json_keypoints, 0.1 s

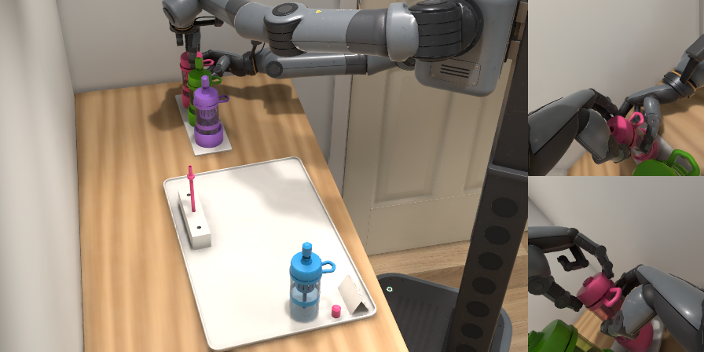R 720 -33 89, 51 82 -25, 85 -53 0, 50, tips 18 12 124, 26 78 125, 6 78 124, -14 43 57. L 720 -29 149, 1 1 -100, -42 91 0, 50, tips 17 -12 124, 26 -77 125, 6 -80 125, -14 -43 56. Camera -85 1511 1183, 28 -72 -64, -93 -37 0
{"right": {"points": [658.3, -131.3, 118.7, 690.4, -14.2, 88.9, 749.6, -51.4, 88.7], "thumb": [17.6, 11.8, 124.0], "index": [26.4, 78.4, 125.0], "middle": [5.6, 78.1, 124.4], "ring": [-13.6, 42.9, 56.7]}, "left": {"points": [719.5, -30.0, 269.0, 705.5, 2.7, 149.1, 735.0, -61.1, 148.9], "thumb": [17.1, -11.5, 123.5], "index": [26.3, -77.1, 124.6], "middle": [5.6, -79.5, 124.7], "ring": [-13.6, -43.0, 56.3]}}

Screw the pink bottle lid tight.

{"right": {"points": [657.9, -131.1, 118.4, 696.2, -18.0, 88.5, 742.8, -47.1, 88.4], "thumb": [19.4, 41.8, 118.4], "index": [26.4, 63.4, 122.0], "middle": [5.6, 62.4, 120.1], "ring": [-13.5, 43.0, 56.7]}, "left": {"points": [719.9, -29.1, 268.8, 705.0, 1.6, 148.6, 736.9, -60.0, 149.0], "thumb": [17.1, -10.5, 123.5], "middle": [5.6, -80.1, 124.2], "ring": [-13.5, -42.2, 57.1]}}
